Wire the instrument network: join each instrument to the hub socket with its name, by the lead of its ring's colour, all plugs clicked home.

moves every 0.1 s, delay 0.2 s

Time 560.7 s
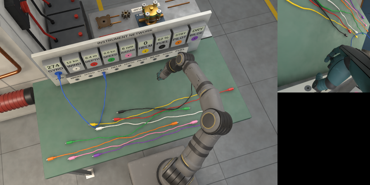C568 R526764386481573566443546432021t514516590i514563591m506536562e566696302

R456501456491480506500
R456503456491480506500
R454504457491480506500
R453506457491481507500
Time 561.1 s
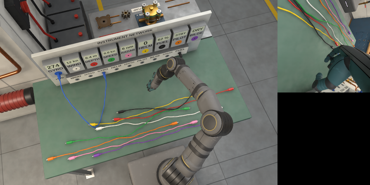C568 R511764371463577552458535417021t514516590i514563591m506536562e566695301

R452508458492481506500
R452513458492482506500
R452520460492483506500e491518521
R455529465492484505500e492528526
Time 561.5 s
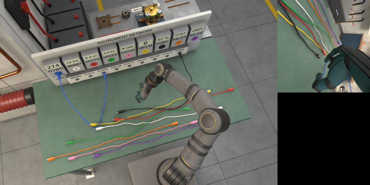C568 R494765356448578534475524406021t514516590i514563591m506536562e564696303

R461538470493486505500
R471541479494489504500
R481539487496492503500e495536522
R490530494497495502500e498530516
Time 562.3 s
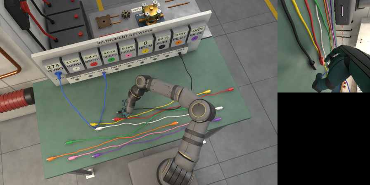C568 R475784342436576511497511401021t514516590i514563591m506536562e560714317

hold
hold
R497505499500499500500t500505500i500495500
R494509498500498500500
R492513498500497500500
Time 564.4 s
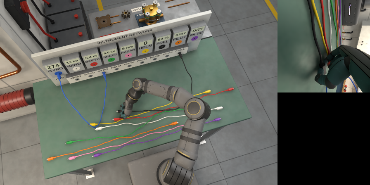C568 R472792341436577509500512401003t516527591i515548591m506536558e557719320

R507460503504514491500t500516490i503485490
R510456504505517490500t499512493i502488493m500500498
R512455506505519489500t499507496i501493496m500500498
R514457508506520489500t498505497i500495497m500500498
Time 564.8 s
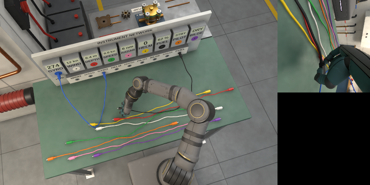C568 R474781342445581519489516402003t517527591i516548592m506536555e558709316

R516459511506520490500t499504497
R519462514506520490500m500501499
R522465516507520491500t500506497i501494497
R525468519507520492500t501508497i501493496
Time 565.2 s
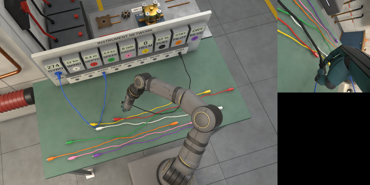C568 R480766345461585536469525408003t515526591i515548592m506536553e558694305

R528470522507520493500t501509496i502492495
R530472526507520493500
R533475528507521494500t501510496i502491495
R535478532508521495500
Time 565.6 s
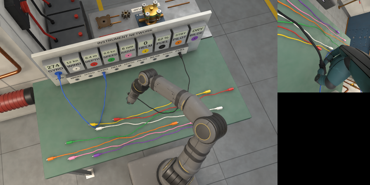C568 R489755352479584550452535420004t515526590i516548592m506537552e556685294

R538480535508521496500
R541483539507520496500
R543486541506520497500
R543489544506519498500
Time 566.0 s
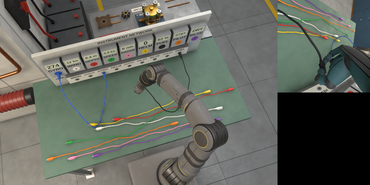C568 R501747363498580560437545437003t515527591i517548592m506537552e554680288

R543493547506519499500
R541498549505518500500t502509496
R539504551505517501500t502510495i501490494
R533510549504516501500t502512494i501488493
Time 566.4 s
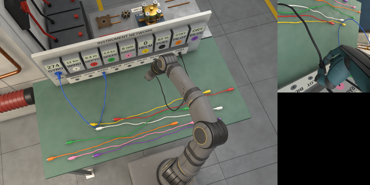C568 R516743378513576563425550456003t515527591i517548592m506537552e555681289

R525516543504513501500t502514494i501487492
R516517533503510501500t502515493i500486491
R508516522502507501500t502517492i502485490
R503511513t501517491
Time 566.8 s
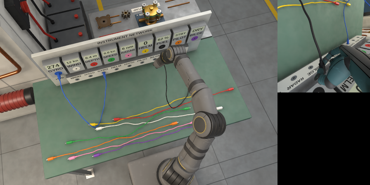C568 R527746394523574563418550471003t517526591i516547592m506537552e557687298

R501506506501502500500t500513493i502489493m500501500
R500503502t500508496i502493496m500501499
Rt500506497i501494497
hold
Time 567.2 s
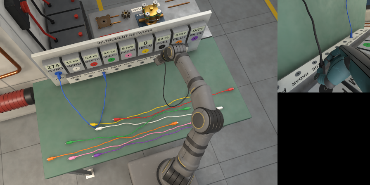C568 R529750398526573563417550476004t517527591i516547592m506538552e557691302

Rm500500501
R500500501
R502499505500497500500
R503497510500494500500
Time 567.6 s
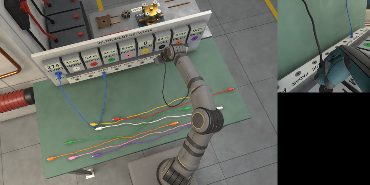C568 R528750398526573563417550476004t517526591i515547592m506538552e557691302

R503496514500491500500
R502495517501490500500
R501497516501491500500
R501498514501493501500
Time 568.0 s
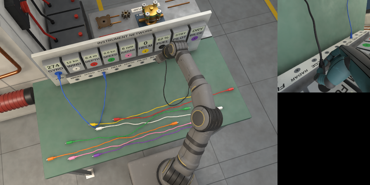C568 R529748402521573565419550471004t517526591i515547592m506538553e557693305

R500500509
R500500504500498500500
R500501501
hold
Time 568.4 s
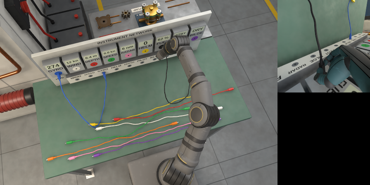C568 R529747406516573567421550465004t517526591i515547592m506538553e557698309

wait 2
R500501502
R499500503
R499500505
R498501506
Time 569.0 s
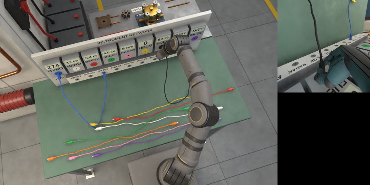C568 R529747406516573567421550464004t517526591i515547592m506538553e556698310

R499501506
R498501505
hold
Rt499508497i502492496
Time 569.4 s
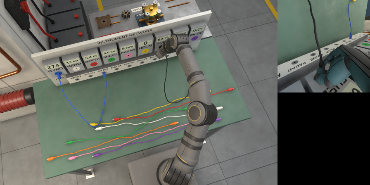C568 R529747408516573567421550464004t518526591i515547592m506538553e555700311

Rt499510495i502491494
Rt499512494i502489493
Rt499513493i501488492
Rt500516492i503486491
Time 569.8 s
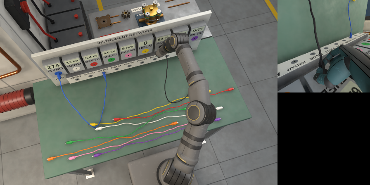C568 R529747408516573567421550464004t518526591i517547592m506538553e555700312

R500501502t501522486i504480484
R500500505t502526483i505478481
R500500507t501527482i506477481
R499500509
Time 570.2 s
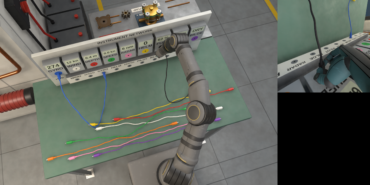C568 R528747408516573567421550464004t518526591i515547592m506538553e555701312

R499500510t501526481i506477480
R499500511
R500500510
R500500509
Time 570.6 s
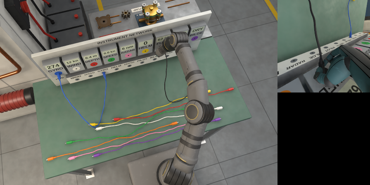C568 R528747410516573567421550464003t519528591i515548592m506538553e553702313

R501500508
R501500508
hold
hold
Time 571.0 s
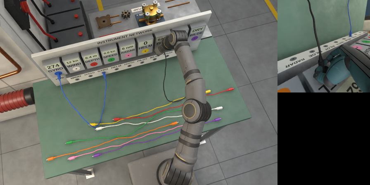C568 R528747411516573566421550464003t520529591i515549592m506538553e552704315

hold
R501500504t499520486i505478484
R502501502t499509496i502490495
R503500500t500499500i500500501
R503500499i500501500
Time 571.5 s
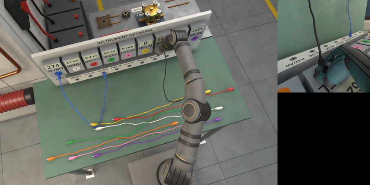C568 R528747411516573567421550464002t521529590i515549592m506538553e551704315

Rt500497500i500502500
R501500499t500497500i500502499
R500497498t499495500i499505499m500500501
R498494497t497493500i499508498m500499504
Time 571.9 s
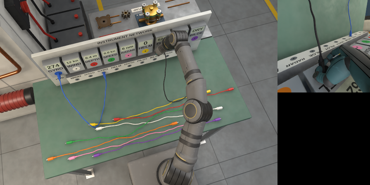C568 R528747411516573567421550464005t521527590i515552593m506538553e552703314

R494488495t495495500m500498506
R491484494t495497500i499503499m500499506
R491483494m499499506
R492485494t498500500i500499500
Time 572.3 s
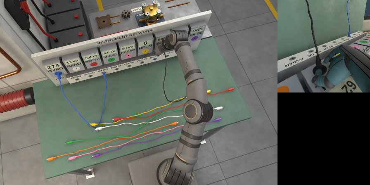C568 R527744410516573567421550465014t517521590i514559591m506537557e552702314

R495491496
Rt499500500
hold
hold
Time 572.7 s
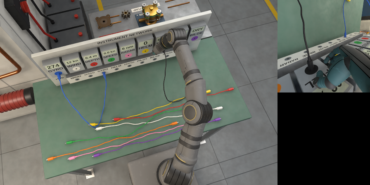C568 R525739408516573567421550464014t515521590i514558591m505536562e551699312

R499499496500499501500t499497500i499503500
R496497491499497502500t499495500i499505500
R489497479499494504500
R481499467498491505500
R473504455498489507500
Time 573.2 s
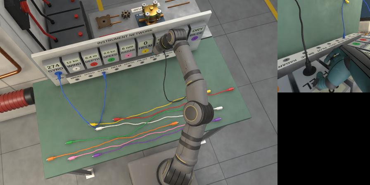C568 R524738406514573567421549463019t514518590i514562591m505536562e552698311

R467509447497487508500
R464514443496485508500
R463516442496483508500e517488475
R463518443496482508500
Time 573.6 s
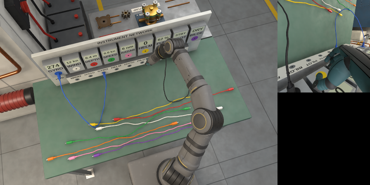C568 R514740392499575566423542452021t513516590i513563591m505536562e557691303

R463519444496481509500
R463520445496481508500
R464521446495480508500
R464522448495479507500
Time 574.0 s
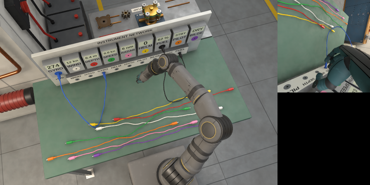C568 R501745373480577561431533436021t513516590i513563591m505536562e562687295

R465524449495479507500
R465527450495479507500
R466531451495479506500
R466536454495480505500
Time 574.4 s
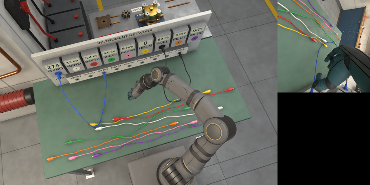C568 R488753355460577550446524420021t513516590i513563591m505536562e566689294

R467542457495480504500
R471549463495482504500
R475554470495483503500
R482552480496487502500
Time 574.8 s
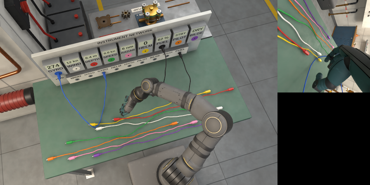C568 R477765339446577535465517408021t513516590i513563591m505536562e567695301

R487545488497490501500
R493533494498494501500
R496523498499496501500
hold
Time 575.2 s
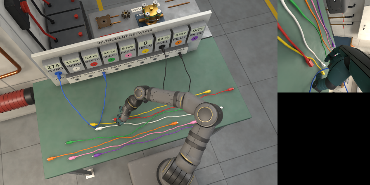C568 R470781332439576523479512403021t513516590i513563591m505536562e563706311

R500506500
hold
hold
hold
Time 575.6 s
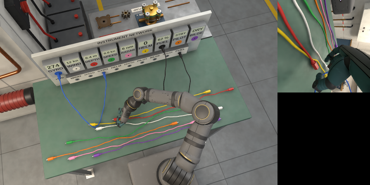C568 R469785331438576521481511402021t513516590i513563591m505536562e562710314

R497504500500499499500t500503500i500497500
R494507500500498499500t501505500i501495500
R493511500500497500500
R494513500500497500500i501495500
R497512500500497500500i500496500
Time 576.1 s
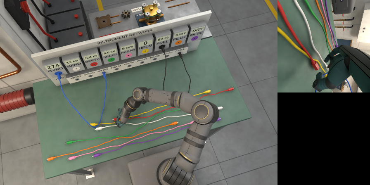C568 R469786331439576520482511402018t514518590i514561591m505536562e561710315

R498510501t500501500
R499506507t500502500
R499504513t500500499i501498499
R499502517t501509497i502490496m500500499
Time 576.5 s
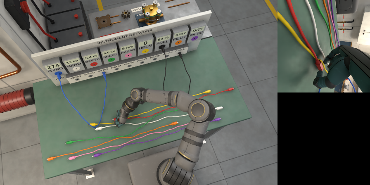C568 R467790331438576518486511402012t514521590i514556591m505536562e559713317

R499503516t501517492i503483491m501500497
R500505511t502519491i503482490
R500508505t500497502i498502503m500500501
Rt501494503i496509505
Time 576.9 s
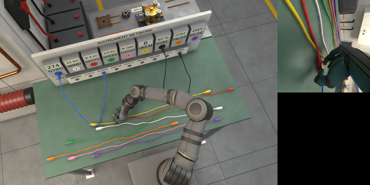C568 R467790336438576518486511402002t515528588i517549588m505536561e557715318

R500509502t502489506i496515508
Rt503487507i497509503
Rt505487508i499502500
Rt506488508i500498499
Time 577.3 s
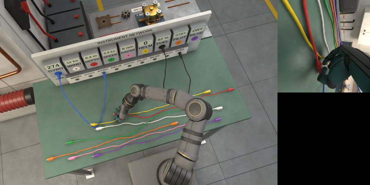C568 R467791337438576518486511402002t511530585i515554591m505536562e557715319

Rt508490507
Rt501499500i500495500
Rt498503498
Rt498503498i501495500
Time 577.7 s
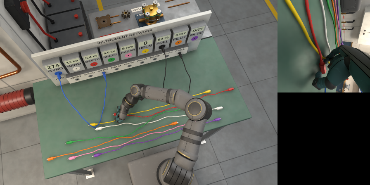C568 R467792337438577518486511402016t516517593i514556591m505536562e557716319

Ri501495500
Ri501495500
Ri501495500
Rt500506498i501495498
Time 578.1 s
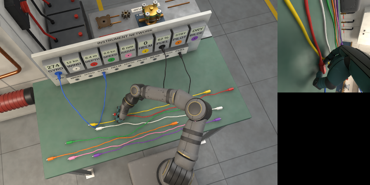C568 R467792337438577517486511402013t514520591i515553592m505536562e557716319

Rt501517494i503487492m500501498
Rt503525488i505479485m500500497
Rt503524487i504479484
Rt503523486m500500497
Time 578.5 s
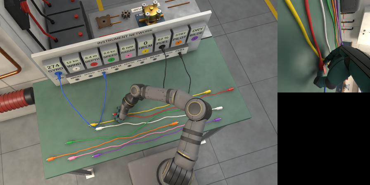C568 R467792337438577517486511402005t514525589i516549590m505536561e557716319

Rt503523485
Rt504524484i505478484m500500497
Rt504524483i505477483
hold
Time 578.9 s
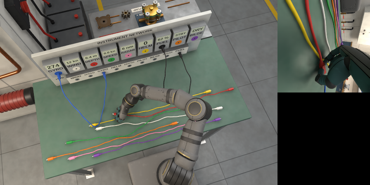C568 R467792337438577517486511402003t514527591i516549591m505537558e557716319

Ri505477483m500500498
Rt503522485i505478485m500500498
Rt503519487i504480487
R499503501t502516490i503483490m500501498
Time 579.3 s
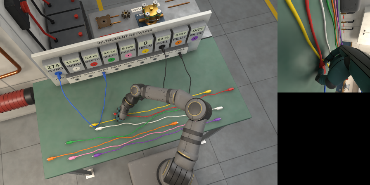C568 R467792337438577517486511402002t514528591i515548591m505536555e557716319

R499500501501501500500t502514492i503485492
R500496501500502500500t502512493i503486493
R501486501500505500500t501511494i502488494
R503474502499508500500t501510495i502489495
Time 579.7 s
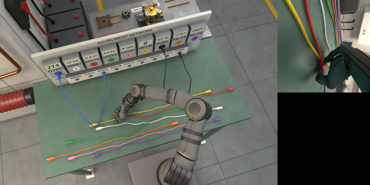C568 R467792337438577518486511402003t514527591i516548592m505537553e557716319

R505460504499514500500t501509496i502491496
R506451507499518499500t501508496i501492496
R507450513499521498500t501507497i501494496
R507455518499522498500t501505498i501495497m500500501e504465474
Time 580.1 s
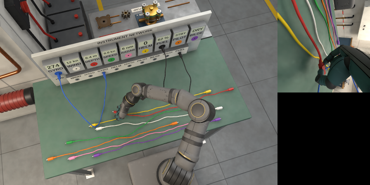C568 R468784338440577522477511403004t514526592i516547593m505537553e560711316

R508463524499523497500m500500502
R509472528499523497500i501494497
R510481533500524496500t501507497i501493497
R510489538501524496500i501493496m500500499
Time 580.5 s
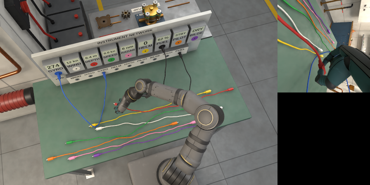C568 R470768344449579536454511412004t514526591i516547593m505537553e562699307

R511498541501523495500t501508496
R513505544502523494500t501507497
R515511546503523494500
R516515547504523493500
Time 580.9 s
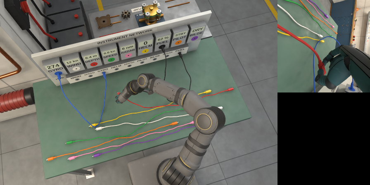C568 R474763356465581548433513427004t514526591i516547593m505537554e559693303

R516519547505522493500
R517522545506521492500
R515523540507520493500
R513522534507518493500
